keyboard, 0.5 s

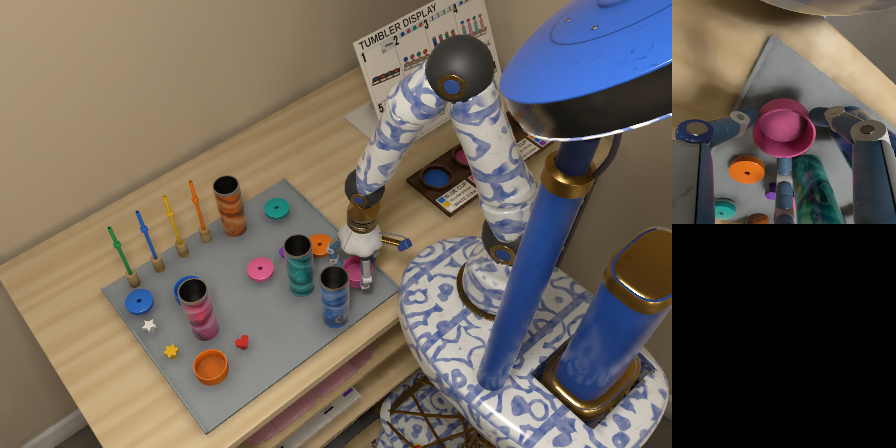R 25 1171 798, -4 100 -3, -73 -5 -68, 60, tips 0 -38 146, 32 19 146, -34 20 146. Base. Camera 2084, -1 79 62, 100 2 0

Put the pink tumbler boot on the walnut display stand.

> d63 r7 w81 x16
